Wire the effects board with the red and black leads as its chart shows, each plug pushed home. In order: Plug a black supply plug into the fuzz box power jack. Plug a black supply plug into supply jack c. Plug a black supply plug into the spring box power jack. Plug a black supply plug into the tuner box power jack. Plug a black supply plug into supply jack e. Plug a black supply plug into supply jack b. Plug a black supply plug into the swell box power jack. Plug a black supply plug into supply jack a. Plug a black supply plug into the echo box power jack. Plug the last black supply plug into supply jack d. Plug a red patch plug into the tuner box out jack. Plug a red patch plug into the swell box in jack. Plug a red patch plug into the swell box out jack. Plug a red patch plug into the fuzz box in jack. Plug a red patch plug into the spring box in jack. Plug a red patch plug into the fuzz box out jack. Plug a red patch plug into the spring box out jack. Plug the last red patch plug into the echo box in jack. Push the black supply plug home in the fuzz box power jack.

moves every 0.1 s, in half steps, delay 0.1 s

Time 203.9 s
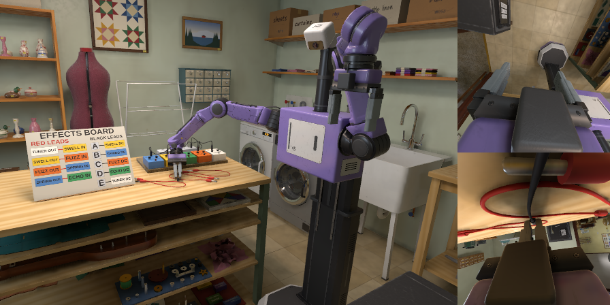C515 R440632614515567427598500520011e492542628 L570528427500600500451500587094e595485506

R501448504504496501500
R501432515511490502500
R500424530521482505500
R496426548533472510500
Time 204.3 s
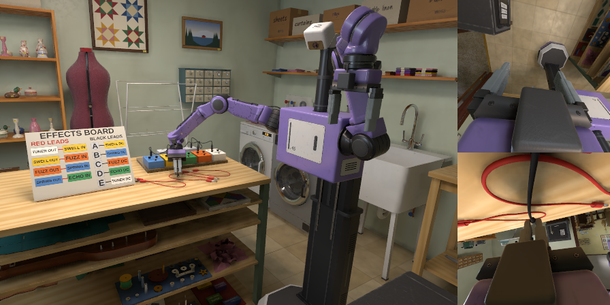C515 R440625615515569429598500521011e493536628 L570528427500600500451500587094e595485506

R493432566545462514500
R491438577553456518500e502450444
R488442582557452523500e503448435
R485442586554450528500e509448433
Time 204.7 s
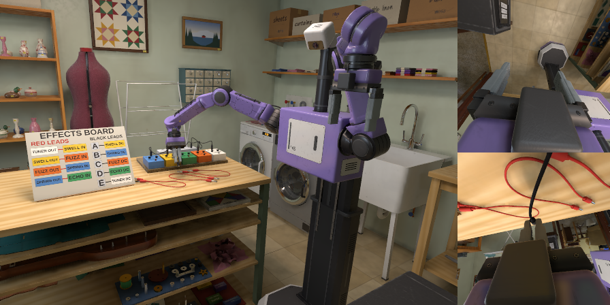C515 R439613625521584450592501540011e495526622 L570528427500600500451500587094e595485506

R483440586554450532500e516444437
R481438587551450537500e524442441
R479438586550452540500e530440445
R474442589547460543500e529448454
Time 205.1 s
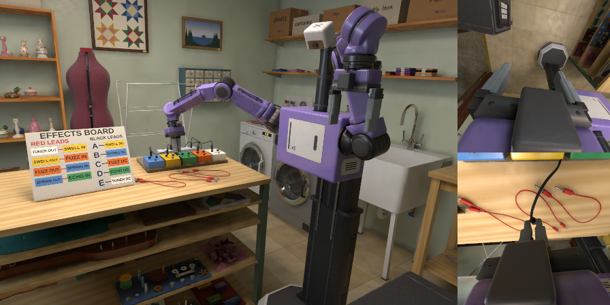C515 R436603640513598483576501564011e497517612 L570528427500600500451500587094e595485506

R465450595545472544500
R454464607545492544500
R446478618545512544500
R440492631545530544500
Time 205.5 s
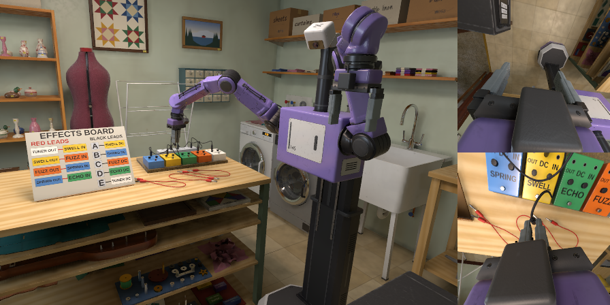C515 R430594655488599509563500577011e501509606 L571528426500600500451500587094e595485506

R435498637547542543500
R437504636547544539500
R441510628545542533500
R448520613536534525500
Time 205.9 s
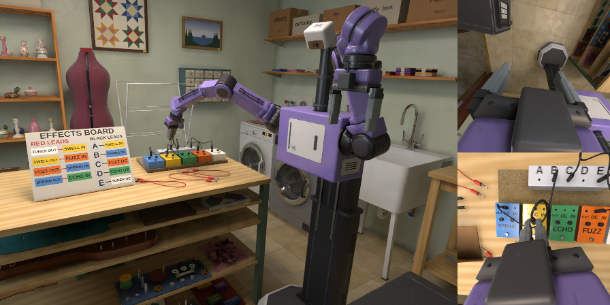C515 R419593677470588538578500562011e496517605 L570528427500600500451500587094e595485506

R455534596527526518500
R465544576517516511500
R474548558
R480544541
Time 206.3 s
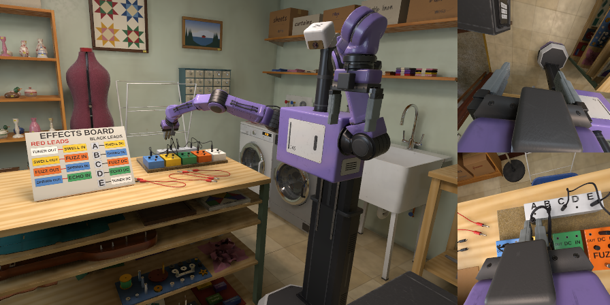C515 R411597695469576557588500548011e489534610 L570528427500600500451500587094e595485506

R486534528
R493522517
R496510508
hold
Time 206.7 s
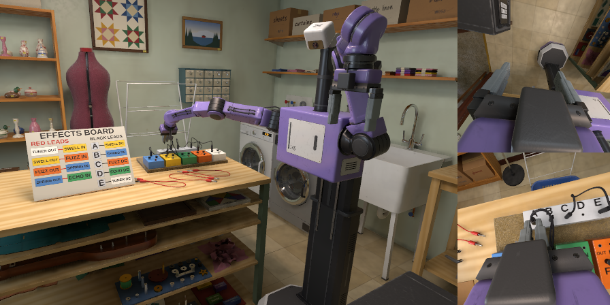C515 R408603700469575559588500547011e488543617 L570528427500600500451500587094e595485506

hold
hold
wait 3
R499512504
R496524508
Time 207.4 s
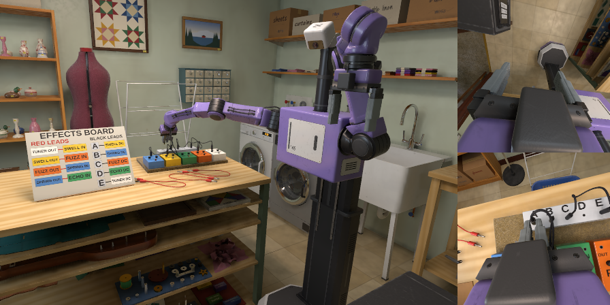C515 R408604701468575559588500547011e489543617 L570528427500600500451500587094e595485506

R496540512
R494548513
R495546510
R498538505
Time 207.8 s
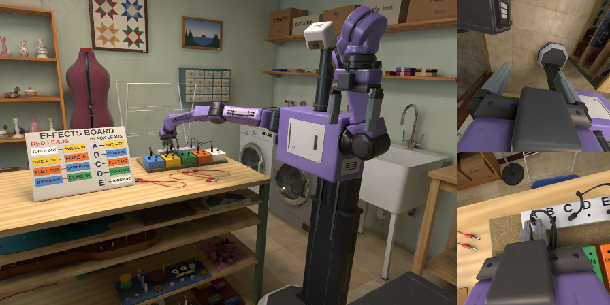C515 R407611702469575559588500547011e489548620 L570528427500600500451500587094e595485506

R500526500
R499516498
R501512497
R500512500499500498500
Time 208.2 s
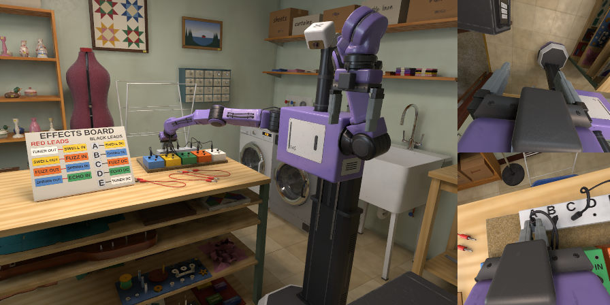C515 R407614703468574559588500547011e489552622 L571528426500600500451500587094e595485506

hold
hold
hold
R499504503
R499498503
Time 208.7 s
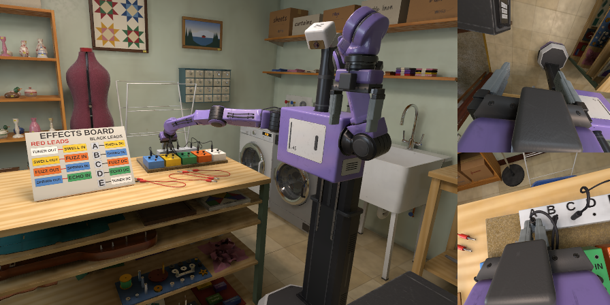C515 R407614703468573560588500547011e489552621 L571528426500600500451500587094e595485506

R498498505
R498500505
R499502504
R501506502
